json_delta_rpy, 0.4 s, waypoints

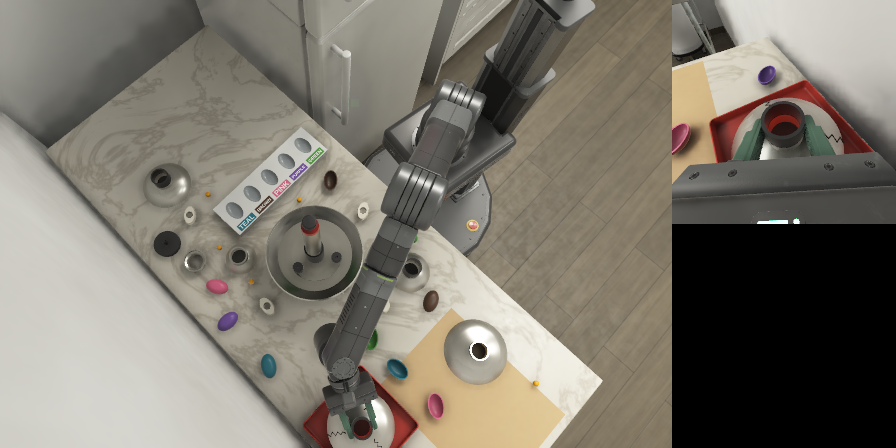R 693 461 72, 23 80 -55, 96 -27 1, 47. Camera 672 336 1266, -17 -24 -96, -81 59 0

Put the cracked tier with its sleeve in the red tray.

{"arm": {"position": {"x": 0.4, "y": -0.1, "z": -25.1}, "rotation": {"roll": 0.1, "pitch": 0.1, "yaw": 0.0}, "grip": 0.35}}
